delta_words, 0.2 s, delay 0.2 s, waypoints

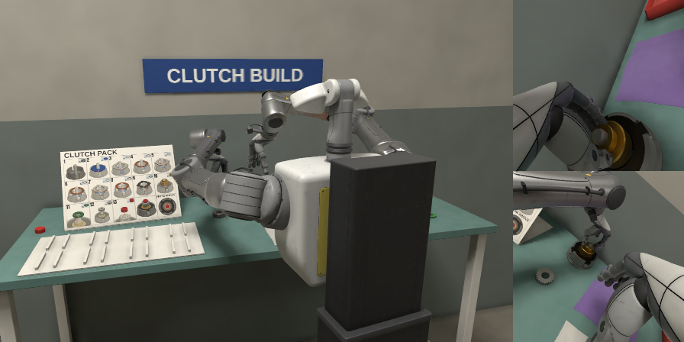R 3 352 1421, 0 100 0, -37 0 93, 104, tips 9 -10 133, 25 112 135, 7 113 135, -11 113 131. L -163 473 1669, -1 100 2, -50 1 -86, 36, tips 14 -21 134, 26 -73 135, 7 -73 135, -11 -46 60. Base. Camera 564, 0 25 97, 100 0 0

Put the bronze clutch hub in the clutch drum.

R up 1 near 1 tipaway 0 L down 5 near 1 tipaway 0 close 15t507452480i496522492m499519493r500500500
